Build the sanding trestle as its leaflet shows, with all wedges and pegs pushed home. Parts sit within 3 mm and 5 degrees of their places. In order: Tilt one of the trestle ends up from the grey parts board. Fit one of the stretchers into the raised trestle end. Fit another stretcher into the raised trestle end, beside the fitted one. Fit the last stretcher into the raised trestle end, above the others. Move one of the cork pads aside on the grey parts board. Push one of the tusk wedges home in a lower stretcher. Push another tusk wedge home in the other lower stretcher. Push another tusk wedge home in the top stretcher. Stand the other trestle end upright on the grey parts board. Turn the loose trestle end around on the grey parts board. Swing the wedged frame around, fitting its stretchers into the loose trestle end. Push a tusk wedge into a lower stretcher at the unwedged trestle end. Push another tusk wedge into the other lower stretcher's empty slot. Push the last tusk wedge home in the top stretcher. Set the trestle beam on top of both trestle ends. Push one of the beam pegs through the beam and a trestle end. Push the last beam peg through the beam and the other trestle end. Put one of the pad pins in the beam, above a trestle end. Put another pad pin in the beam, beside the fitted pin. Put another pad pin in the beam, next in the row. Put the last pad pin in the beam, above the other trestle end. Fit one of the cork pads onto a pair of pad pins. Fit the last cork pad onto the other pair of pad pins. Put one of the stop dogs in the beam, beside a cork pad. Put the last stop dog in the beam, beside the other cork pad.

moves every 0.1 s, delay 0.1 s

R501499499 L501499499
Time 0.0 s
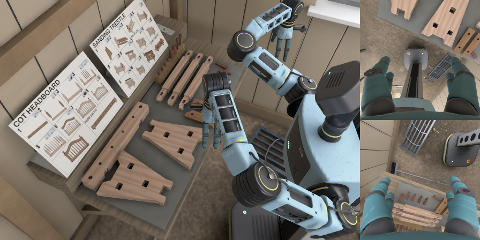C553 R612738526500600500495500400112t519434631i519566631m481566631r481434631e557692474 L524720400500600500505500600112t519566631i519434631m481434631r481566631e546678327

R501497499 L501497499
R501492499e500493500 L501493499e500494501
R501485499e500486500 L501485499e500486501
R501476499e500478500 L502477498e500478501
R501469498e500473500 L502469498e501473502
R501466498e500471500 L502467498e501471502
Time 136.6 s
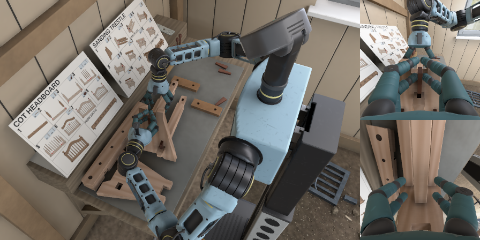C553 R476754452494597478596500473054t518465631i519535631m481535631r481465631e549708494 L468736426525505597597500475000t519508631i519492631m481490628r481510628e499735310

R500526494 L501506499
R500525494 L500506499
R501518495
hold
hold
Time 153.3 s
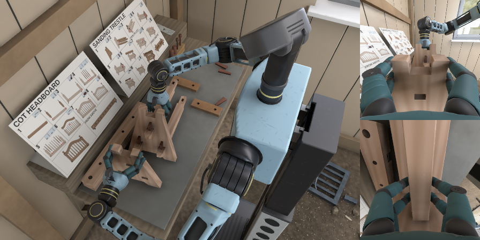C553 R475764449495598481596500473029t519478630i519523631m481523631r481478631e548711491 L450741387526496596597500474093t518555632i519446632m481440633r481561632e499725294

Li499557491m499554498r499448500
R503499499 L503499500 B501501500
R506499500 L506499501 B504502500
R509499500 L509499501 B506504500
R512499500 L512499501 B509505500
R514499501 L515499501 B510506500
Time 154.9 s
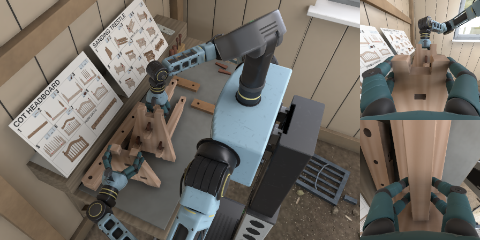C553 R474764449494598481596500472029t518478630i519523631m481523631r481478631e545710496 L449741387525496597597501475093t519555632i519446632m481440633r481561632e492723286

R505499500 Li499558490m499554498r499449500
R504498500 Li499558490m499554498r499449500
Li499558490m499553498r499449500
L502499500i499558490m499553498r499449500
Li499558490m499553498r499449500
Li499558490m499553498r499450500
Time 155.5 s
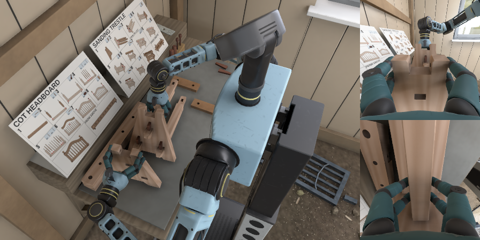C553 R474764449495598481596500472029t518478631i519523631m481523631r481478631e545710496 L450741387526497597597501474093t519555632i519446632m481440633r481561632e492723286

Li499558490m499553498r499450500
Li499558490m499553498r499450500
Li499558490m499553498r499450500
Li499558490m499553498r499450500
Li499558490m499553498r499450500
Li499558490m499553498r499450500
Li499558490m499553498r499450500
R502491501500500500500t500518494i500469485m500470486r500529486 L502498500i499558490m499553498r499450500
R503471505t500503500i500494499m500494499r500505499 Lt500462499i499558490m499553498r499450500
R504449509t500498500i500502500m500502500r500498500 Li499558490m499553499r499450500
R505432512t500497500i500504500m500504500r500497500 Li499558490m499553499r499450500
R504427510500502500500t500493499i500507499m500507499r500492499 Li499558490m499553498r499451500
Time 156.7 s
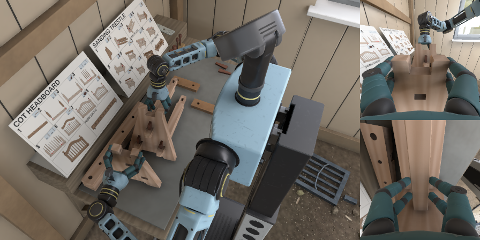C553 R475755451494598481596500471032t518476631i519524631m481525631r481476631e545708497 L450741387526497597597501474093t518555632i519446632m481440633r481561632e492723285

R501431502500507499500t500492500i500508500m500508500r500491500 Li499558490m498553498r498451500
R496439491500513498500 Li499558490m498553498r498451500
R492455479501518497500 Li499558490m498553498r498451500
R488470469501522496500 Lt501462499i499558491m498553499r498451501
R486482463501524496500i500501500 Li499558491m498552499r498451501
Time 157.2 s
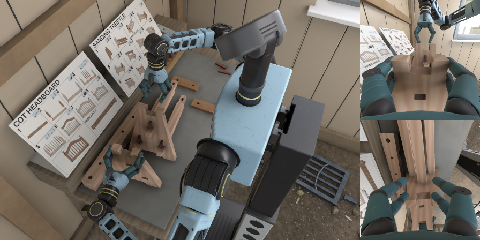C553 R473731448493598483590498456048t518468631i519532631m481533631r481468631e538700498 L450741387526497597597500474093t518555632i519446632m481440633r481561632e492723286

R485487461501525497500e463490482 Li499559490m498552499r498451501
R485489461501525497500e464487481 Li498559490m498552499r498451501
R485490460501525497500e464487479 Li498559490m498552499r498451501
R486491460501525497500e465486477 Li498559490m498552499r498451501
R486491460501526497500e466483476 Li498559490m498552499r498451501
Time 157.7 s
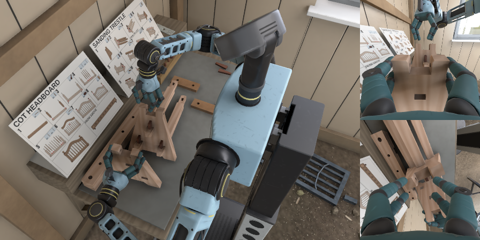C553 R467727433493599487570495428049t518468631i519533631m481533631r481467631e523696490 L450741387526497597597501474093t519555632i519446632m481440633r481561632e492723286

R486492461501526497500e468484474 Li498559490m498552499r498452501
R486493461501526497500 Li498559490m498552499r498452501
R486494461501525497500e471485470 Li498559490m498552499r498452501
R487495461502525498500e473482470 Li498559490m498552499r498452501
R487496461502525498500e474483467 Li498559490m498552499r498452501
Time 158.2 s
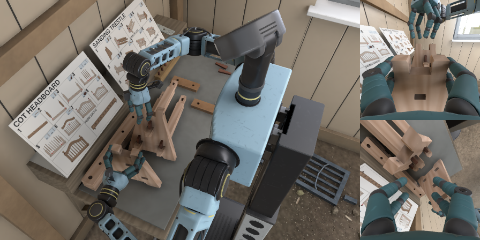C553 R461724419494599491544494410049t518468631i519533631m481533631r481467631e513691481 L450741387526496597597501474093t519555632i519446632m481440633r481561632e492723286

R488498461502525498500e476486465 Li498559490m498552499r498452501
R488498461502525498500e478491462 Li498559490m498552499r498452501
R488499461502526498500 Li498559490m498552499r498452501
R488498461502526498500 Li498559490m498552499r498452501
R488499461502526497500 Li498559490m498552499r498452501
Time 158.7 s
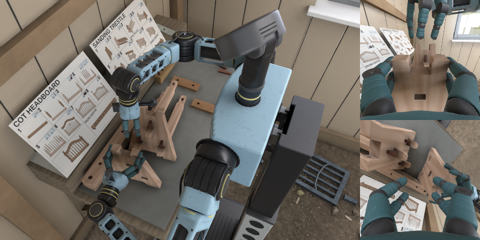C553 R455724402497600497508497400049t518468631i519533631m481533631r481467631e502685464 L450741387526496597597501474093t519555632i519446632m481440633r481561632e492723286

R488499461502525497500 Li498559490m498552499r498452501
R489502464502523498500 Li498559490m498552499r498452501
R491510470501519499500 Li498559490m498552499r498453501
R494516479501514500500 Li498559490m498552499r498453501
R497515488500508500500 Li498559490m498552499r498453501
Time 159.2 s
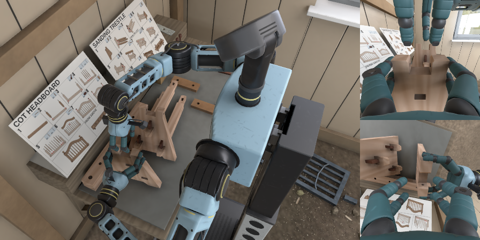C553 R451725389500600500480500402049t518468631i519533631m481533631r481467631e498683450 L450741387526496597597501474093t519555632i519446632m481440633r481561632e492723286

Li498559490m498552499r498453501
Li498559490m498552499r498453501
Li498559490m498552499r498453501
Li498559490m498551499r498453501
Lt501461499i498559490m498551499r498453501
Li498559490m498551499r498453501
Li498559490m498551499r498453501
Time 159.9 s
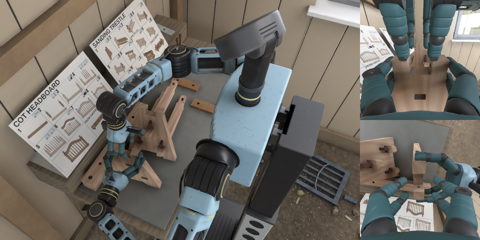C553 R450729387500600500475500403049t518468631i519533631m481533631r481467631e498685446 L450741387526496597597501474093t519555632i519446632m481440633r481561632e492723286

Li498559490m498551499r498453501
Li498559490m498551499r498453501
R503499500 Li498560490m498551499r498454501
Li498560490m498551499r498454501
Li498560490m498551499r498454501
Li498560490m498551499r498454501
R502499501 Li498560490m498551499r498454501
Li498560489m498551499r498454501
Li498560489m498551499r498454501
Li498560489m498551499r498454501
L503498504498500501500i498560489m498551499r498454501
L504498508496500501500i498560489m498551499r498454501
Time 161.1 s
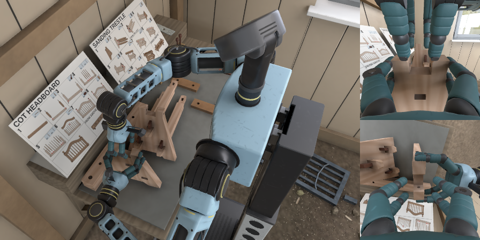C553 R450728387500600500475500403049t518468631i519533631m481533631r481467631e498685446 L450741387526496597597501474093t519555632i519446632m481440633r481561632e492723286

L505498512494500502500i498560489m498551499r498454501
L505498513494500502500i498560489m498551499r498454501
L504498511495499502500i498560489m498551499r498454501
Li498560489m498551499r498454501
Li498560489m498551499r498454501
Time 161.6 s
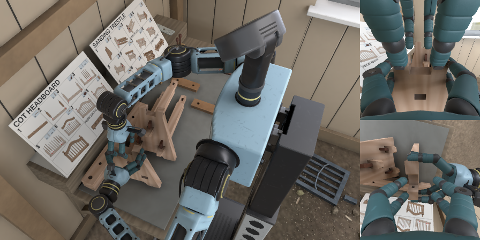C553 R450728387500600500475500403049t518468631i519533631m481533631r481467631e498685446 L451741391525504597597501475093t519555632i519446632m481440633r481561632e491722285

L502498501500500500500i498560489m498551499r498455501
Li498560489m498551499r498455501
Li498560489m498550499r498455501
Li498560489m498550499r498455501
Li498560489m498550499r498455501
L502498501i498560489m498550499r498455501
L503498502i498560489m498550499r498455501
Li498560489m498550499r498455501
Li498560489m498550499r498455501
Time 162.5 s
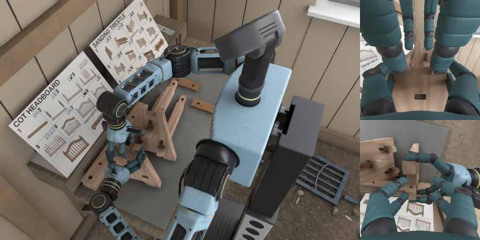C553 R450728387500600500475500403049t518468631i519533631m481533631r481467631e498685446 L451741391525504597597501475093t519555632i519446632m481440633r481561632e490722286

Li498560489m498550499r498455501
Li498560489m498550499r498455501
Li498560489m498550499r498455501
Li498560489m498550499r498455501
R504503504500501500500 Li498560489m498550499r498455501
R507511514 Li498560489m498550499r498456501
R509521520 Li498560489m498550499r498456501
R508529520 Li498560489m498550499r498456501
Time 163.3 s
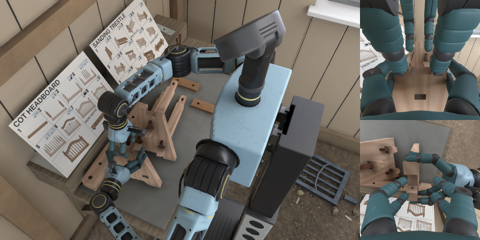C553 R451730389500600500474500403049t518468631i519533631m481533631r481467631e498685448 L451741391525504597597501475093t519555632i519446632m481440633r481561632e491722286

R506533514 Li498560489m498550499r498456501
R504535507 Li498560489m498550499r498456501
R503532502 Lt500460498i498560489m498550499r498456501
R503522501 Li498560489m498550499r498456501
Li498560489m498550499r498456501
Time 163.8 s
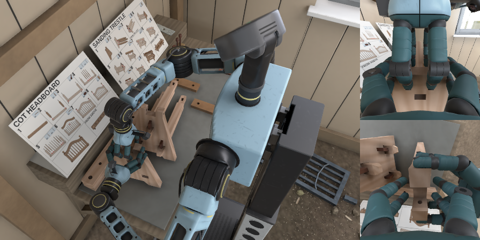C553 R452743393500600500474500403049t518468631i519533631m481533631r481467631e500692453 L451741392525504597597501475093t519555632i519446632m481440633r481561632e491722286

Li498560489m498550499r498456501
Li498560489m498550500r498456502
Li498560489m498550500r498456502
Li498561489m498550500r498456502
Rt500505500i500495500m500495500r500505500 L501499500499500500500t501476502i499538499m499530503r499474504
Lt500496501i500506501m500505501r500496501
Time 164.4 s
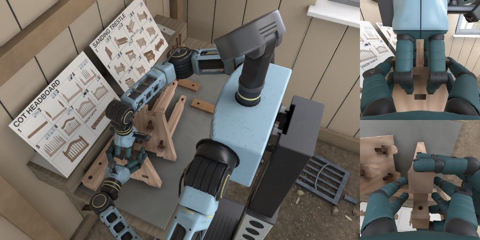C553 R452745393500600500474500403047t518469631i519532631m481532631r481468631e500693453 L451741392525504597597501475094t518555632i519446632m481440633r481561632e490722286

Rt500505500i500495500m500495500r500505500 Lt500502500i500498500m500498500r500502500
Rt500505500i500495500m500495500r500505500 Lt500503500i500496500m500496499r500503499
Rt500505500i500495500m500495500r500505500 Lt500509500i500491500m500492497r500507498
R501500500t500505500i500495500m500495500r500505500 Lt500515497i500485497m500486493r500512494
Rt500505500i500495500m500495500r500505500 Lt500511497i500488497m500490495r500510495
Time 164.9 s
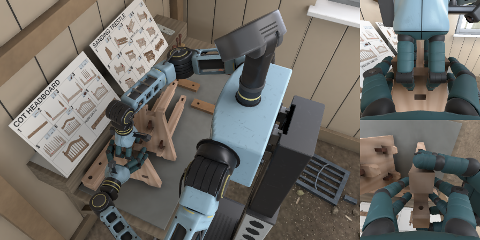C553 R452745393500600500474500403031t518477631i519524631m481524631r481476631e500693453 L451741391525505597597501475112t518567631i519435631m481431629r481569629e490722285

Rt500505500i500495500m500495500r500505500 Lt500505498i500494497m500497499r500504498
Rt500505500i500501500m500495500r500505500 Lt500500499m500502501r500498501
Rt501500500m500499500r500505500
Rt501503499i500495499m500495499r500504499
Rt500515494i500475491m500475490r500521491
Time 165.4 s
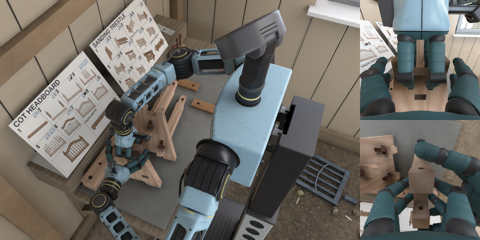C553 R452745393500600500474500403027t519481631i519524631m481522632r481481631e500693453 L451741391525505597597500475112t518571628i519429628m481429628r481572628e490722285

Rt500526487i500460478m500460477r500537478
Rt500530483i500456471m500455470r500543470
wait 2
L501499495
L497499482
L493498469
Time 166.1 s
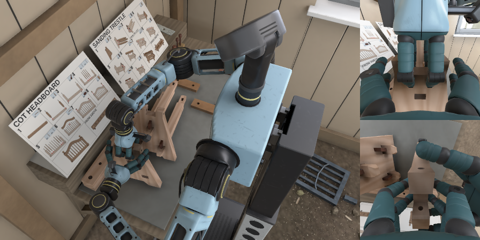C553 R452745393500600500474500403021t519483630i519520631m481520631r481483630e500693453 L451741390525505597597501475112t518571628i519429628m481429628r481571628e491721285

L491497460e510493488
L491497461
L495497473
R502497501 L498498486
R502495501
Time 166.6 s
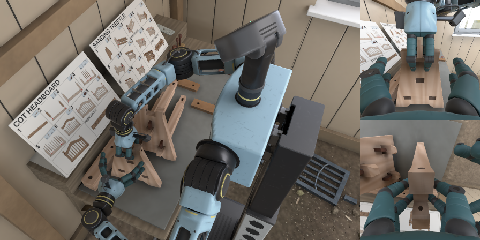C553 R452745393500600500474500403021t519483630i519520631m481520631r481483630e500693453 L448740378525505597597500475112t518571628i519429628m481429628r481571628e494719281

R501494501500498500500 L501499499
R501494501500491500500
R502495500500481500500
R502496500500467500500
R502497500500455500500
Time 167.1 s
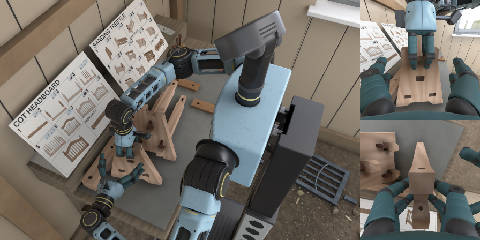C553 R452744393500600500486500401021t519483630i519520631m481520631r481483630e500693453 L447740377525505597597500475112t518571628i519429628m481429628r481571628e494718280

R502497501500444500500
R502497501500436500500
R502497501500432500500
R502497500500430500500
R502498500500429501500
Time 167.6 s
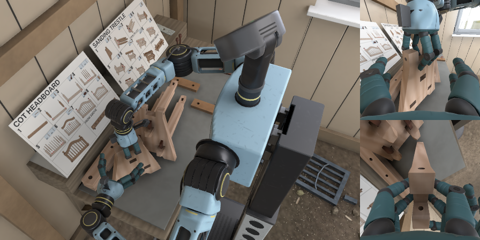C553 R452744393500600500559500420021t519483630i519520631m481520631r481483630e500690454 L447740377525505597597500475112t518571628i519429628m481429628r481571628e494718280

R502498500500429501500
R502497501500429500500
R501497501500429500500
R502497501500429500500
R501498501500431501500
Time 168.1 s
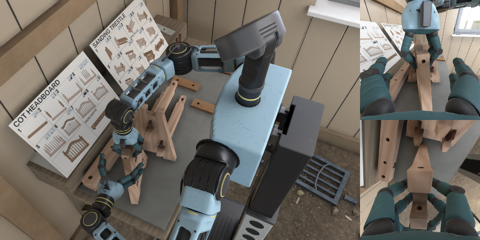C553 R452744393501600500600499502021t519483630i519520631m481519631r481482631e499688454 L447740377525505597597500475112t518571628i519429628m481429628r481571628e494718280

R501498502501434501500
R502497501501440501500
R502497500500448501500
R502497500500457500500
R502497500500466500500
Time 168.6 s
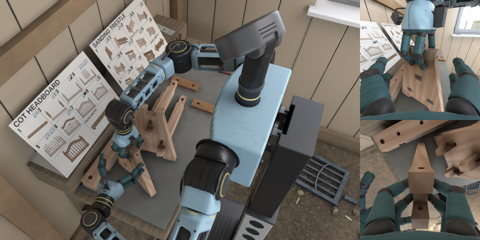C553 R452744393500600500566500575021t519483630i519520631m481519631r481482631e499686454 L447740377525505597597500475112t518571628i519429628m481429628r481571628e494718280

R504498502500474500500 L503500504501503500500
R509499505500484500500 L505501513503509499500
R512500507 L508502522504514499500
R511502506 L511502528503515499500
R507500504500499500500 L512501530502512499500
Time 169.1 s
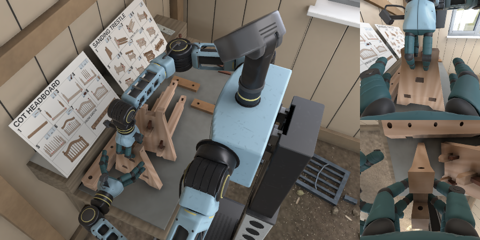C553 R454745394500600500543500590021t519483630i519520631m481519631r481482631e500686456 L449741381534502594594500466112t518571628i519429628m481429628r481571628e491721284

Rt500528485i500456471m500457471 L513501528
R503498500 L513500526
L514499525
L513499522
L509499516
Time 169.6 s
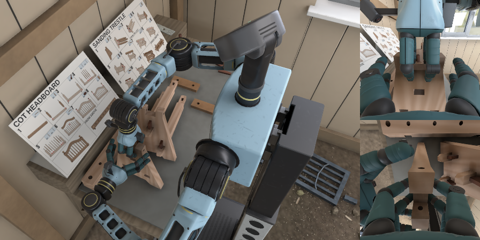C553 R455745395500600500542500591021t519483630i519520631m481519631r481482631e500686457 L453741391542500591591500458112t518571628i519429628m481429628r481571628e487726292

hold
hold
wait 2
R501500501t500518493i500470486m500471486r500529486
Rt500503499i500495498m500495498r500505498
Rt500498500i500502500m500502500r500498500
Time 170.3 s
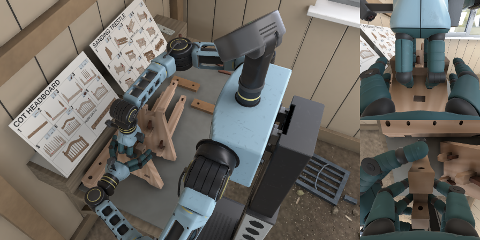C553 R455745395500600500542500591022t519483630i519521631m481520631r481482631e500686457 L455741394542500591591500458112t518571628i519429628m481429628r481571628e487728293

Rt500496500i500503500m500503500r500496500
R501500500t500492500i500507500m500507500r500491500
Rt500483501i500515500m500515500r500483500
Rt500487501i500512500m500512500r500487500
Ri500507500m500507500
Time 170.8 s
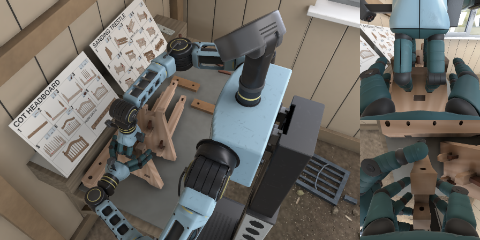C553 R455745395500600500542500591046t519469631i519532631m481531631r481470631e500686457 L454741394542500591591500458112t518571628i519429628m481429628r481571628e487728293

Ri500501500
hold
R502491501
R502471501
R502451502499501500500
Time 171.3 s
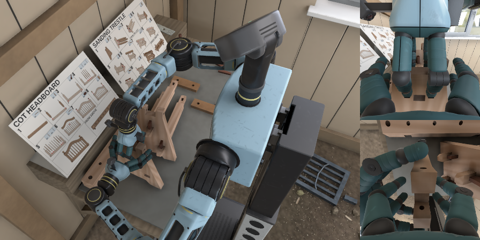C553 R455744395500600500542500591053t519465631i519535631m481535631r481465631e500686457 L454741394542500591591500458112t518571628i519429628m481429628r481571628e487728293

R502438505499504500500e501477506
R504440510497509500500
R505454516496515500500
R506470520495520501500
R506481524495523500500
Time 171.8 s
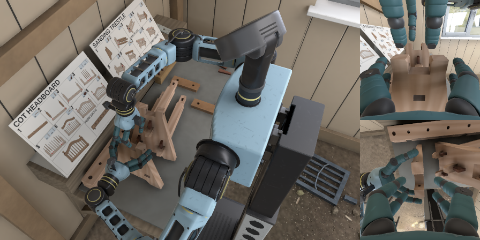C553 R456723399499600496554504584053t519465631i519535631m481535631r481465631e501678462 L455741394542500591591500458112t518571628i519429628m481429628r481571628e487728294

R506486525494525500500
R507488526494525500500
R508488528494525500500 L502499500
R510488532494525500500
R513487537495525500500
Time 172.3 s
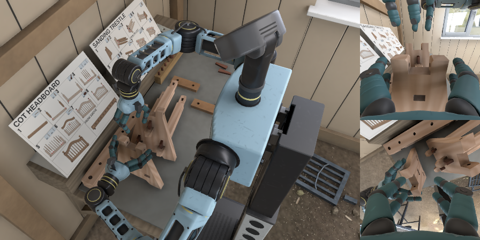C553 R458718407496599490576510564053t519465631i519535631m481535631r481465631e505678471 L455741394542500591591500458112t518571628i519429628m481429628r481571628e487728293

R516486544495525499500
R519486551495525499500
R522485558495524498500
R524487562496524497500
R525493562497525497500
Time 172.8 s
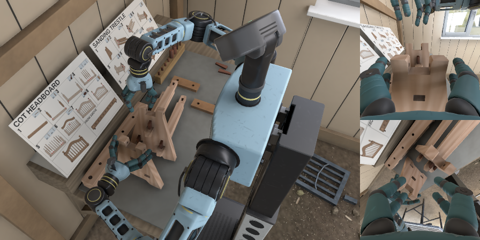C553 R463713425492598484593513534053t519465631i519535631m481535631r481465631e516679487 L455741394542500591591500458112t518571628i519429628m481429628r481571628e487728293

R525503559497525496500
R523518552497525495500
R521533544497524494500
R517548533498523494500
R514559524498522494500
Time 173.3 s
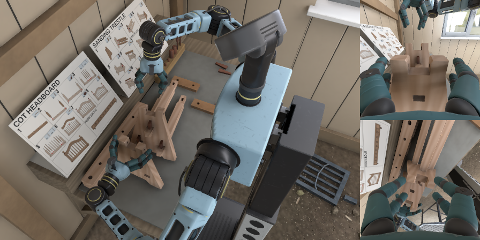C553 R472718446492598482600509501053t519465631i519535631m481535631r481465631e534682500 L455741394542500591591500458112t518571628i519429628m481429628r481571628e487728293

R511567516498520494500
R509569511498518494500
R507569505499515495500
R506560502499511497500
R504540500
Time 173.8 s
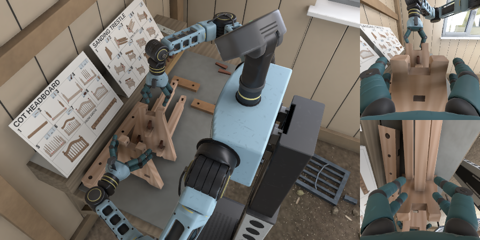C553 R475744452495598481597500476053t519465631i519535631m481535631r481465631e543691502 L455741394542500591591500458112t518571628i519429628m481429628r481571628e487728293

R503521499500503500500
hold
hold
hold
hold
hold
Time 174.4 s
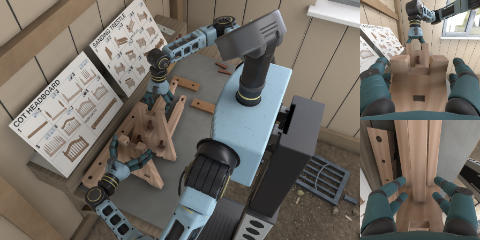C553 R476751452495598481596500472053t519465631i519535631m481535631r481465631e544695502 L455741394542500591591500458112t518571628i519429628m481429628r481571628e487728293

hold
R500499499
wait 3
R499512500499500501500 L502500501500501500500t500497502i500503502m500503502r500497502
R498524500498500502500 L502500503500502500500t500495503i500505503m500504503r500495503
R498534498 L502500504m500505503
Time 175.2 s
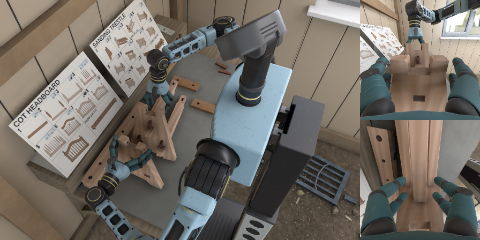C553 R475753452495598481596500473053t519465631i519535631m481535631r481465631e544695502 L455741395542500591591500458112t518569629i519430629m481430629r481570629e487728293

R498534496 L502499504500502500500t500494501i500506501m500506501r500495501
R500525496 L503499503t500494500i500506500m500501500r500494500
Li500505500r500501500
Lt500495500i500505500r500502500
Lt500495500i500505500m500499499
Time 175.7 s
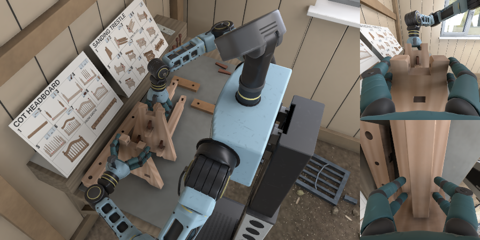C553 R475763451494598480596500473053t519465631i519535631m481535631r481465631e544699500 L455741396544500590590500456106t518561631i519439631m481432630r481566630e486728295

Lt500495500i500501500m500499500
Lt500499500i500501500m500501500
L501499500t500487502i500522503m500521506r500479505
Lt500473501i500545500m500543506r500457505
Rt500505500i500495500m500495500r500505500 Lt500461498i500560492m500559500r500442499
Lm500556500
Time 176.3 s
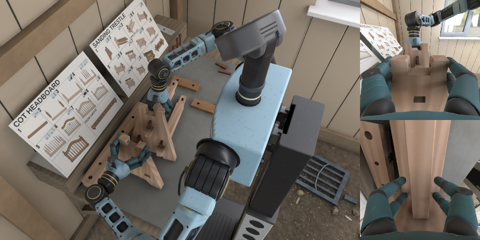C553 R475763451494598480596501472053t519465631i519535631m481535631r481465631e544699500 L455741396544500590590500456095t518555631i519443631m481436631r481562632e486728295

Rt500505500i500495500m500495500r500505500 Lr500445499
Rt500505500i500495500m500495500r500505500
Rt500505500i500495500m500495500r500505500
Rt500505500i500495500m500495500r500505500
Rt500505500i500495500m500495500r500505500
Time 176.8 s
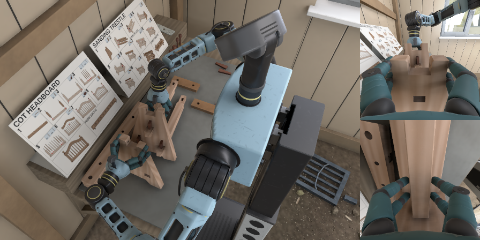C553 R475763451494598480596501472039t519473631i519528631m481528631r481472631e544699500 L455741396544501590590500456094t518554631i519444631m481437631r481561632e486728295

Rt500505500i500495500m500495500r500505500
Rt499500500i500499500m500499500r500505500
Rt500501499i500498499m500498499r500501500
Rt500514495i500479493m500479493r500518494
Rt500526489i500463482m500463482r500535483
Rt500532484i500454471m500454471r500544472
hold
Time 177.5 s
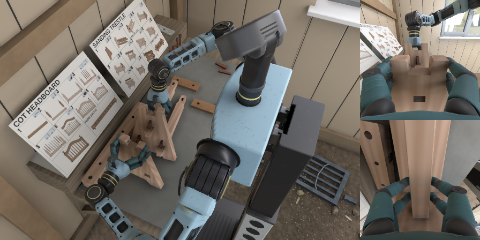C553 R475763450494598480596501473029t519478630i519523631m481524631r481478630e544699500 L455741396544501590590500456094t518554631i519444631m481437631r481561632e486728295

R499491494504500499500i500455472
R496477484511500497500m500455472e471489491
R497466476516497496500
R502462474516492496500
R511465478513485498500
R521470485508480499500
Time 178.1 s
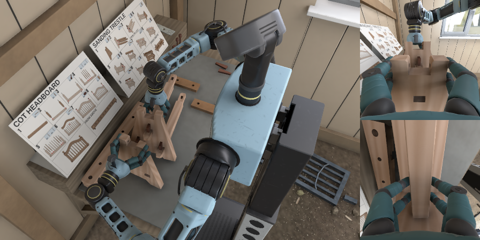C553 R474757445498600492597500475029t519478630i519524631m481523631r481478631e535696497 L455741396544501590590500456094t518554631i519444632m481437631r481561632e486728295

R527479492503476500500 Lm500553500r500446499
R529486496501474500500
R527491498500474500500
R525493499500473500500
R523493499500473500500
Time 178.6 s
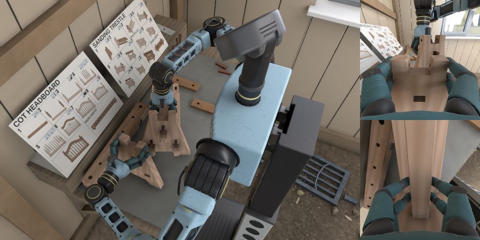C553 R483750442499600499600501509029t519478630i519524631m481523631r481478630e536693499 L455741396544501590590500456094t518554631i519444632m481438631r481561632e486728294

R523493499500473500500
R522494500500474499500 L502500500
R521494501500474499500
R519494502500474499500
R518494502500473500500
